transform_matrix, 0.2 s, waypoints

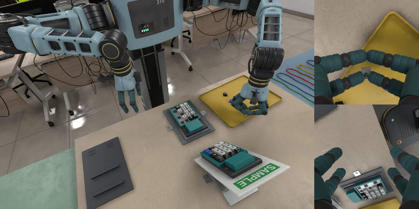R 368 -215 135, 0 0 -100, -90 43 0, 70, tips 19 -43 131, 19 43 131, -19 43 131, -19 -43 131. L 554 171 28, 11 -14 -98, -79 -62 0, 0, tips 19 7 108, 19 -7 108, -19 -11 109, -19 10 109. Base. Camera 817 -248 543, -67 18 -72, 39 91 -13
right matrix: -0.429 -0.903 -0.003 0.368 -0.903 0.429 0.001 -0.215 0.001 0.003 -1.000 0.135; gripper: 0.070; thumb: 0.019 -0.043 0.131; index: 0.019 0.043 0.131; middle: -0.019 0.043 0.131; ring: -0.019 -0.043 0.131
left matrix: 0.609 -0.785 0.110 0.554 -0.773 -0.619 -0.137 0.171 0.176 -0.002 -0.984 0.028; gripper: 0.000; thumb: 0.019 0.007 0.108; index: 0.019 -0.007 0.108; middle: -0.019 -0.011 0.109; ring: -0.019 0.010 0.109
base: 0.000 0.000 0.000

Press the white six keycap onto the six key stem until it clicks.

right thumb: 0.019 -0.044 0.131
left matrix: 0.610 -0.785 0.108 0.554 -0.773 -0.619 -0.137 0.171 0.174 0.000 -0.985 0.032; thumb: 0.019 0.006 0.108; index: 0.019 -0.006 0.108; middle: -0.019 -0.008 0.108; ring: -0.019 0.007 0.107
